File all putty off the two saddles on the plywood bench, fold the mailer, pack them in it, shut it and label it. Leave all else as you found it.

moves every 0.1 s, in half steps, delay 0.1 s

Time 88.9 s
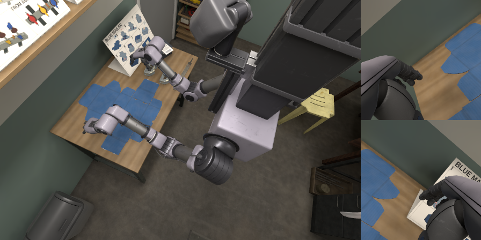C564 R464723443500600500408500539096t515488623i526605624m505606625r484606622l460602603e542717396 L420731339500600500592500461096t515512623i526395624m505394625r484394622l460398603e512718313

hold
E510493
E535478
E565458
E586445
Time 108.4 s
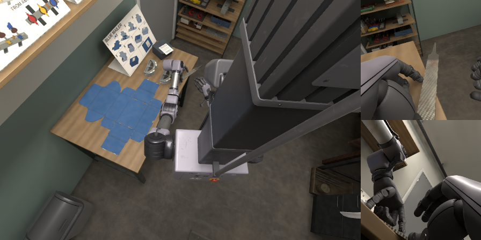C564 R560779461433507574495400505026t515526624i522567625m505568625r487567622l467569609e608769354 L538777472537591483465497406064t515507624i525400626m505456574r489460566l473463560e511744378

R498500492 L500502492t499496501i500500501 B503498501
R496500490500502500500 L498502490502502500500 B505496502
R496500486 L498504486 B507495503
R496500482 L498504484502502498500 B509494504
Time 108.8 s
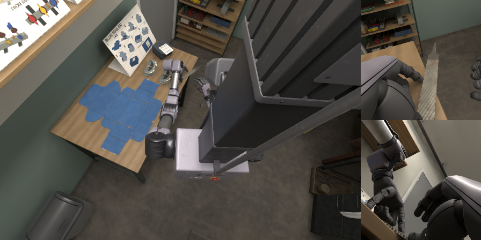C564 R560779461434507574495400505026t515526624i522567625m505568625r487567622l467569609e608771353 L538777472537592484465497406063t515506624i525399626m505456574r489460566l473463560e512746378

R494500480500502500500 L498504480500502498500 B510492504
R494500478 L496504478500502500500 B511491505
R496500474500502500500 L498502478 B511491505
R494500474 L496502476500504500500 B512491505
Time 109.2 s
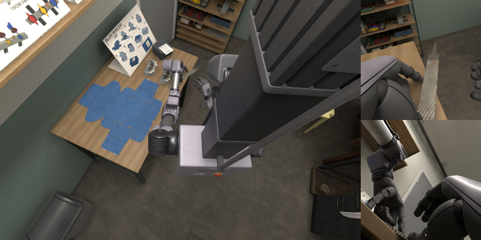C564 R560779461433507574495400505026t515526624i522567625m505568625r487567622l467569609e609774352 L538777472537591484466497406063t515507624i525400626m505456574r489460566l473463560e514750379

R494500476500502500500 L496504478i500499499 B511492505
R494500480 L496504480502502498500 B511492505
R494500480500502500500 L496502480 B510493505
R494500482 L496502482500502500500 B508494504
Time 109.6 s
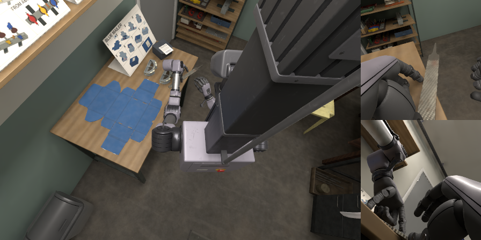C564 R560779461433507574495400506026t515526624i522567625m505568625r487567622l467569609e611777351 L538777472537591484465498406064t515507624i525399625m505456574r489460566l473463560e517754380

R496500486 L496504486 B506495503
R496500488 L496504490 B505496502
L500504494
hold
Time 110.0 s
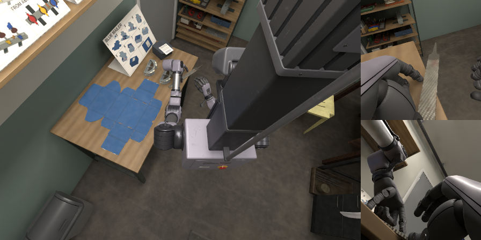C564 R560779461433507574495400505026t515526624i522567625m505568625r487567622l467569609e612778351 L538777472537591483465497406064t515507624i525399625m505456574r489460566l473463560e518756381

L500502498i500500501
hold
hold
hold
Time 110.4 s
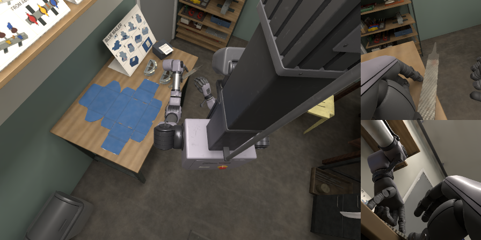C564 R560779461433507574495400505026t515526624i522567625m505568625r487567622l467569609e612778351 L538777472537591483465497406064t515506624i526398626m505456574r489460566l473463560e518756381

hold
R497500522 L500500500500500500500
R493502544500502500500
R492500556 Li500501500
R493502550500502500500
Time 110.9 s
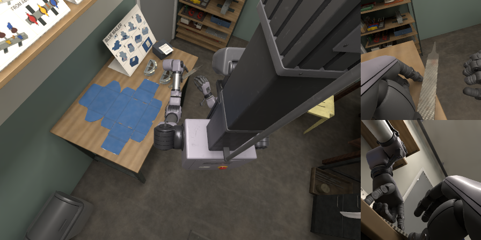C564 R560779466434507574495400505026t515526624i522567625m505568625r487567622l467569609e612776356 L538777472537591483465496406063t515505624i526398626m505456574r489460566l473463560e518755381

R491502538
R489500528
R489500524 Lt499498500
R489502522
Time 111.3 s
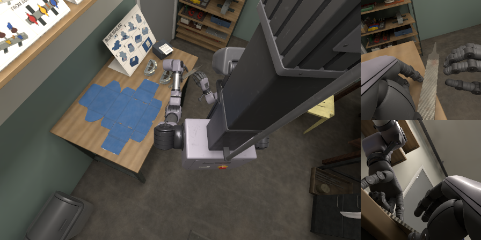C564 R558779475434507575496400505026t515526624i522567625m505568625r487567622l467569609e611770368 L538777472537591483465496406062t515505624i525399626m505456574r489460566l473463560e518755381

R489500522
R489500520
R494500512
hold
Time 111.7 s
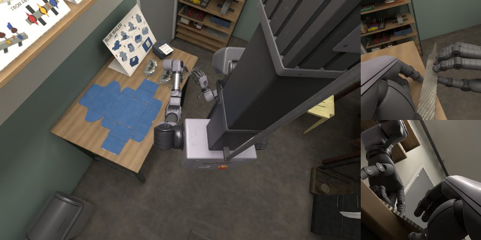C564 R555779479434507575496400505026t515526624i522567625m505568625r487567622l467569609e610765375 L538777472537591483465497406063t515506624i525399626m505456574r489460566l473463560e519755381

hold
Rt500501500i500498500m500498500r500498500l500498500 Lt500498500
Rt500505500i500495500m500495500r500495500l501495500
Rr500495500
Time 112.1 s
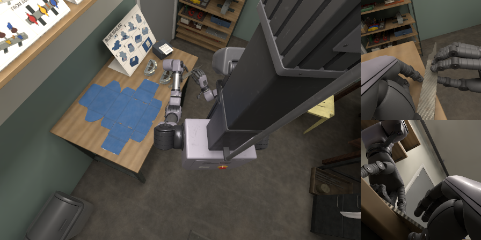C564 R555779480434507575495400505026t515527624i522567625m505567625r487567622l467568609e610764376 L538777472537591483465497406062t515505624i525399626m505456574r489460566l473463560e518755381

Rt500504500i500495500m500495500r500495500l501495500
Rt500504500i500495500m500495500r500495500l501495500
Rt500504500i500495500m500495500r500495500l501495500
Rt500504500i500495500m500495500r501494500l501495500 Lt500499501
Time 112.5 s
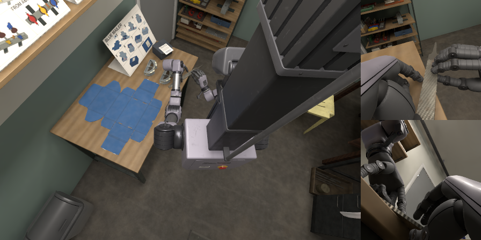C564 R555779480434507575495400505014t515532624i522561625m505561625r488561622l469562609e610764376 L538777472537591483465497406062t515505624i525399626m505456574r489460566l473463560e518755381

Rt500504500i500495500m500495500r501494500l501495500
Rt500504500i499495500m500495500r501494500l501495500
Rt500504500i499494500m500495500l501495500
Rt500507498i500496499m500498499r500497499l501495500 Lt500499500
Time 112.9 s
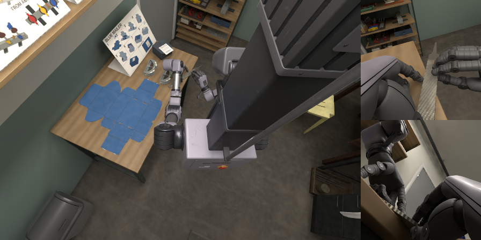C564 R555779480434507575495400505004t515536625i521555626m505555626r489554622l470555609e610764376 L538777472537591483465497406062t515505625i525399626m505456574r489460566l473463560e518755381

Rt502523490i499489494m500495496r500495498
Rt505536480i499482490m500491494r501493497 Lt501499500
Rt506538478i498480489m500489494
Ri498479490r501492496
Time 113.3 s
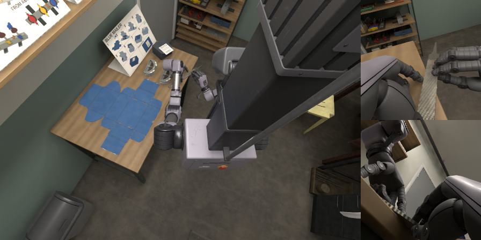C564 R555779480434507575495400505000t515539624i521554625m505554625r489554622l471551609e610764376 L538777472537591483465497406062t516505624i525399626m505456574r489460566l473463560e518755381

Rl500499500 Lt500499500
hold
Ri498479489 Lt499499500
hold
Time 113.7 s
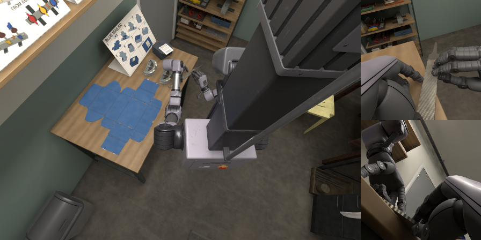C564 R555779480434507575495400505000t515539623i521554625m505554625r489554622l471550609e610764376 L538777472537591483465497406062t516505624i525399626m505456574r489460566l473463560e518755381

L500500500500498500500
L502498500500490500500
L504496502502482498500
L504484502502480498500t500502500
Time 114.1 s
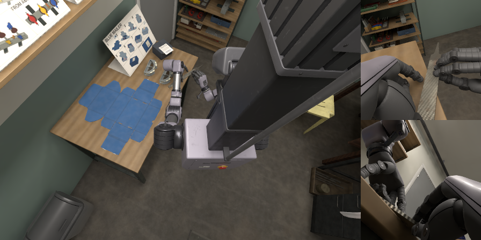C564 R555779480434507575495400505000t515539624i521553625m505554625r489554622l471550609e610764376 L538776472538591485470497405061t515504624i525399626m505456574r489460566l473463560e519756381

L500470500500486500500t500503500
R500496500500500498500 L500460500500492500500t500503500
R500492500502500496500 L500460500t500502500
R500488500504500496500 L500474498
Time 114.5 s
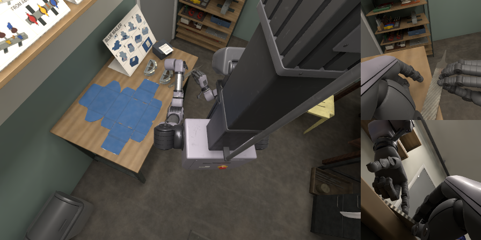C564 R555778480434507575494400505000t515539624i521553625m505554625r489553622l471550609e610765376 L538770473540591490479498402065t515508624i525399626m505456574r489460566l473463560e522756380

R500486500504500498500
R498486500504500498500
R498488500502500498500
hold
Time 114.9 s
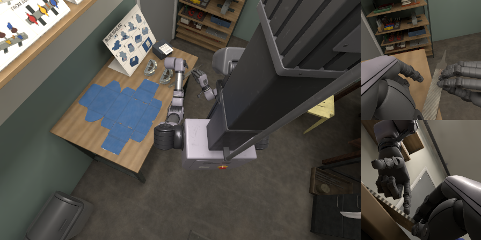C564 R555776480435507575491400501000t515539624i521553625m505554625r489553622l471550609e610766374 L538767472540591489479498402065t515508624i525399626m505456574r489460566l473463560e522755381

R500496500500500500500
hold
hold
L464492499504502512500t500499500i500502500
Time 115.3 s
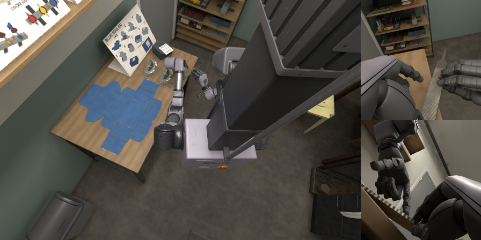C564 R555775480435507575491400501000t515539624i521553625m505554625r489553622l471550609e610766374 L538767472540591489479498402065t515508624i525399626m505456574r489460566l473463560e522755381

L428486496507504522500t500495500i499505500
L414482494509504526500
L414484494509502526500t500496500i500504500
L418486494507502526500t500495500i500504500
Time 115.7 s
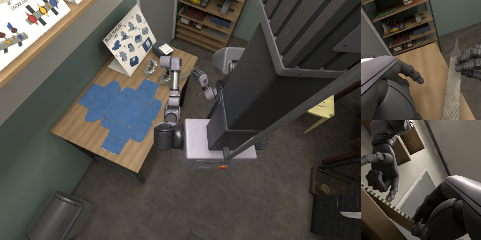C564 R555775480435507575491400501000t515539624i521553625m505554625r489553622l471550609e610766374 L522765471524597494477500403058t515503624i525404626m505456574r489460566l473463560e517756381

L418486494507504526500t500495501i500505501
L416484494509504526500t501481501i499518501m500500497r500500498l500500498
L422486494507504524500t500499500i500501500m500501500r500501500l500499500
L452492497504502514500t500491500i499508500m500500499r500500499l500500499
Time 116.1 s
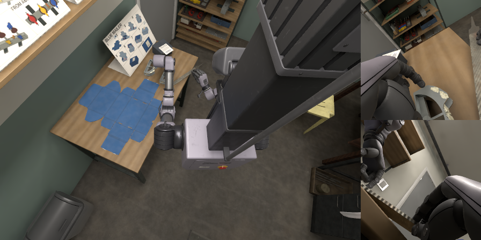C564 R555775480435507575491400501000t515539624i521553625m505554625r489553622l471550609e610766374 L503762470505600500475502403040t516491626i524417627m505456573r489460565l473463559e509757381

Lt499508499i501491499m500500501r500500501l500500501
L500500502
Li501493499m500500501
R500498502 L500502500
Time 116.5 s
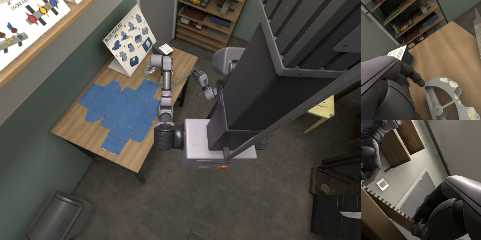C564 R555775480435507575491400501000t515539624i521553625m505554625r489553622l471550609e610766374 L499761470501600501474501403049t515497625i524409626m505456574r489460566l473462559e505757381

R506490508496500502500 L500518500
R516482514492500504500t507537479 L500536500500498500500
R520478515492500504500 L502538500
R518476513492500504500 L502528500
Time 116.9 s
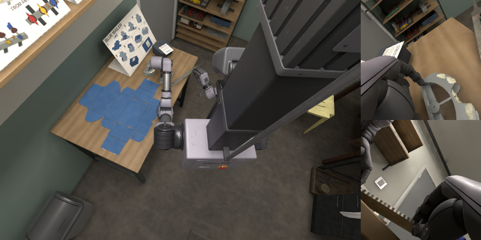C564 R557773482434509575492400505000t515539624i521553625m505554625r489555622l471550609e610766373 L499766470501600501475501403051t515498625i525409626m505456574r489460566l473462559e506758380

R512464510494500504500 L500524502
R506452508 L498522502
R504444504t508537479i498480490r501490495 L498514500
R504448502
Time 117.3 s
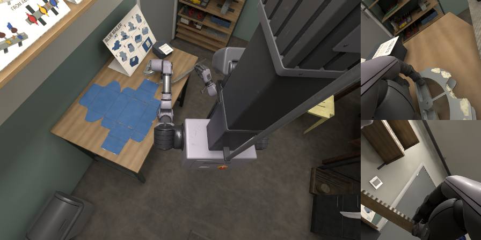C564 R559765484434511575493401508000t514539624i521553625m505554625r489555623l471550609e611768371 L499771470501600501475501403051t515499625i525409626m505456574r489460566l473462559e506760378

R502468502 L500504500
hold
R500498500
hold
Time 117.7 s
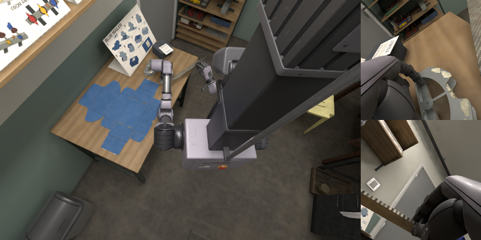C564 R560759484434511575493401508000t515539624i521553625m505554625r489555622l471550609e610769370 L499771470501600501475501403051t515499625i525409626m505456574r489460566l473462559e506760378

Lt500502500i500498500
L498504500t500507500i501494500
L494504500t500509499i501492500
Lt499510499i501492500
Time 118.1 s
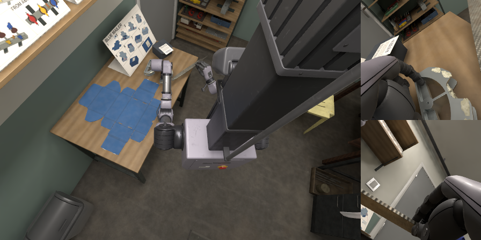C564 R560759484434510575493401508000t515539624i521553625m505554625r489555622l471550609e611769370 L499771470501600501475501403054t516501625i525407626m505456574r489460566l473462559e506760378

L498504500t498510498i501491499
L500506500502500500500i501491498
L502508498t498507498i501492498
Lt498497501i500501500m500500499r500500499l500500499
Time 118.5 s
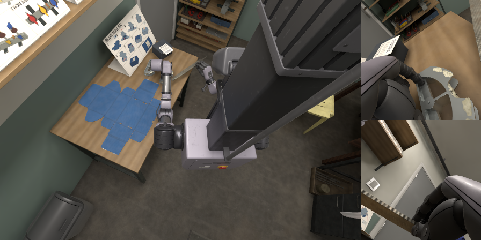C564 R560759484434510575493401508000t515539624i521553625m505554625r489555622l471550609e611769370 L499771471501600501475501403056t517503625i525407627m505456574r489460566l473462559e505760378

Lt499488502i500509501m500500497r500500497l500500497
Lt499486501i499511501
L500510498t499483501i499514501m500500497r500500497
L504510500t500482500i499514500m500500497r500500497l500500498
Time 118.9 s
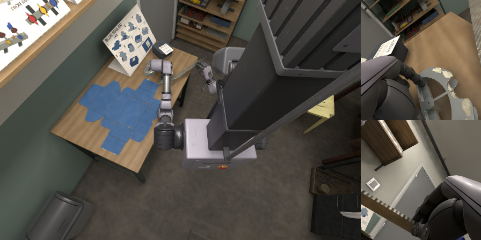C564 R560759484434510575493401508000t515539624i521553625m505554625r489555622l471550609e611769370 L499771470501600502475502403050t516499626i524412628m505456571r489460563l473462557e506761378

L520512507500510500500t500486501i500509500m500500497l500500498
L538512513500518500500t499493500i500501499m500500497r500500497l500500498
L550514515500522500500t500501500i501492500m500500497l500499498
L556514516500524498500t501504500i501488500m500500497r500499497l500499498
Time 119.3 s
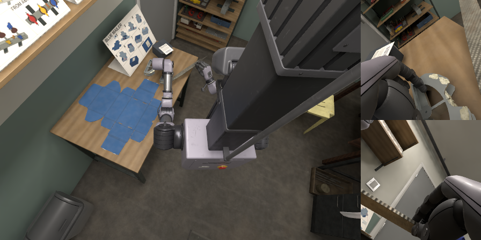C564 R559759484434510575493401508000t515539624i521553625m505554625r489555622l471550609e610769370 L503770472500600501467501406037t513492626i523423628m505456568r489460560l473462554e507759379

Rt509537479 L556512516502524498500t502507499i502485499m500500497l500499498
L552512515502522498500t502506499i502485498m500499499r500498499l500499499
L554510516502522498500t502505499i502485498m500500501r500499501l500500501
L556508516502524498500t502504500m500500503r500500503l500500502
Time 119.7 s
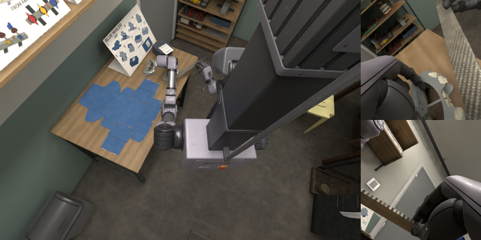C564 R559759484434510575493401508000t515539624i521553625m505554625r489555622l471550609e610769370 L514771476500600500452500412047t513499625i524418627m505456565r488458557l473461552e512755383

L554508516502524498500i501486499m500501504r500501503l500501503
L554508516502522496500t501506499m500500504r500501503
L554508516502522496500t501506499m500500503r500501503l500501502
L550508513502520496500i501486499m500500502l500500502
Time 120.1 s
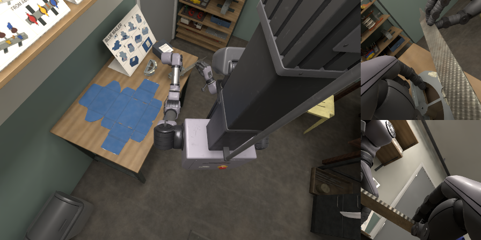C564 R559759484434510575493401508000t515539624i521553625m505554625r489555622l471550609e611769370 L524771480500600500437500422046t514498626i524417628m505456569r489459561l473462555e516749387

L532508509502512496500m500500502r500500502
L514508502
Lr500500501l500500501
Lt501506499m500500501r500500501
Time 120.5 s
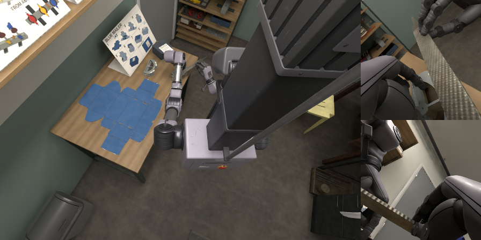C564 R559759484434510575493401508000t515539624i521553625m505554625r489555622l471550609e611769370 L529771482500600500432500427047t514499626i524417628m505456572r489459564l473462557e518745389

R502500498
R498512496 L510510494
R492526494 L516510490t501505499i501487498m500500499r500500499
R492532494 L520510489502498498500t501504499i501488498l500500499
R492530494 L520510489t502503499i501489498m500500498r500500498l500500498
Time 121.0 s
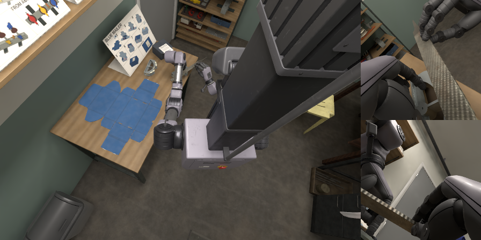C564 R558762484434510575493401508000t515539624i521553625m505554625r489555622l471550609e610769370 L531771481500600500432500427046t513498626i524417628m505456572r489460564l473462558e519746389

R494526494 L514512490t502505499i501488498m500500498
R496524494 L506516494m500500499
R496522494 L504516496500498496500t503506500i501487499
R496522494 Lt503506499m500500501r500500501l500500501
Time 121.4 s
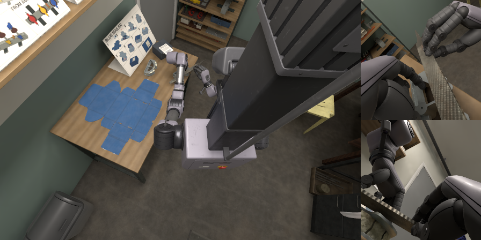C564 R557768483434510575493401507000t515539624i521553625m505554625r489555622l471550609e610768371 L533771480500600501432500427046t512498626i524416627m505456570r489460562l473462556e522747388

R490514488 Lt503507499
R483506481 Li501486498m500500501
R479504477 Lm500500501r500500501l500500501
R485504482 Lm500500501
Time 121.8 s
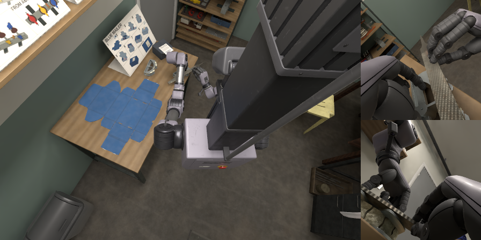C564 R554771480434510575493400507000t516539624i521553625m505554625r489553621l471550609e608769369 L533771480500600501432501426047t512499626i524417628m505456571r489460563l473462557e521747388

R508504504 Lm500500501r500500501
R535502527 Ll500500501
R551502539 Lm500500501
R547502535
